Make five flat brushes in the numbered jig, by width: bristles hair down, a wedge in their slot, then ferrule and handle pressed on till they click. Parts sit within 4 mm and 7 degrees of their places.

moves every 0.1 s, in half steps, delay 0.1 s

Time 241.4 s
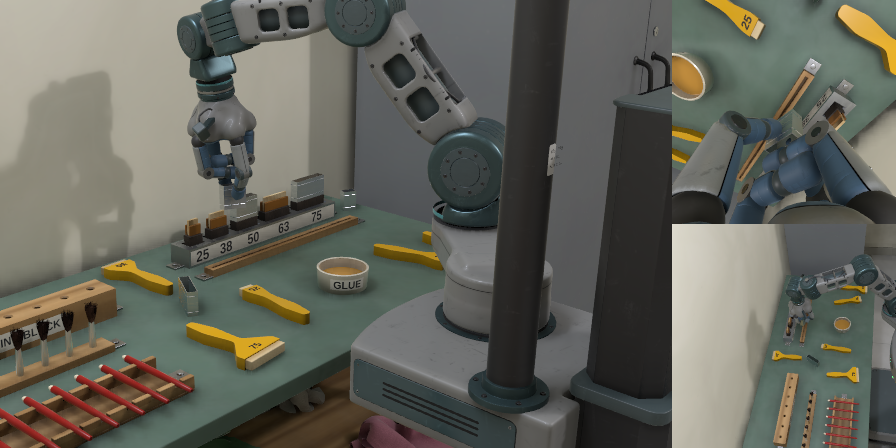C519 R457614638512599512442497581013t500484657i485500628m500515660r523500597e511536595

R454522590507466499500
R466530565506476497500
R480532537504486499500
R491520517503492500500
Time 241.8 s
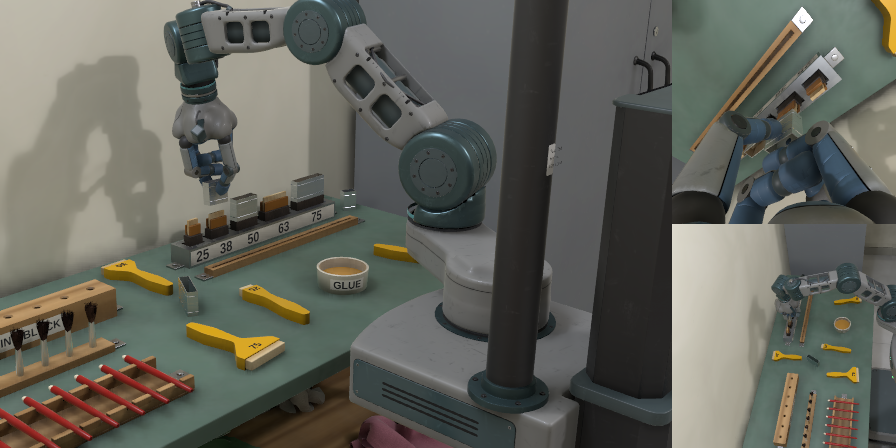C519 R449619654511598517426497567013t500484657i485500628m500515660r523500597e497544601

hold
hold
hold
R501502501503500500500
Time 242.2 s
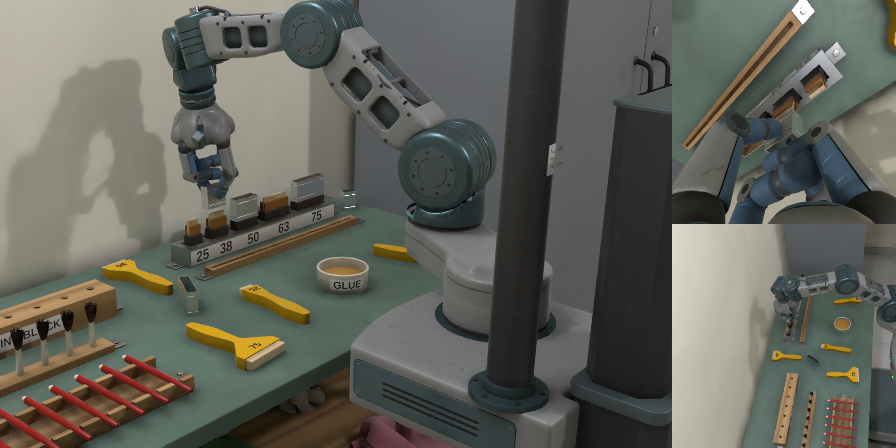C519 R448621656510598518425496565013t500484657i485500628m500515660r523500597e496545602

R503504500506500503500
R504506496508500506500e530498496
R507506496507498507500
R506508497507498507500
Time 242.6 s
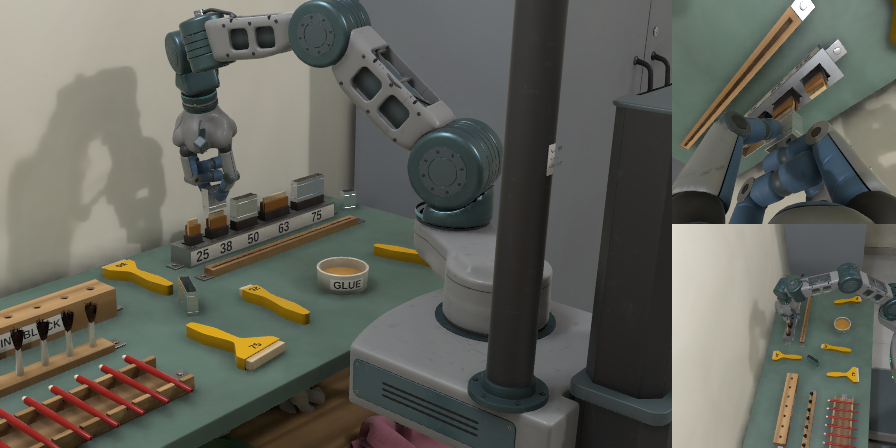C519 R449622655508597522425491565013t500484657i485500628m500515660r523500597e499545601

R501508499
R501510499
R500512500
R500512500
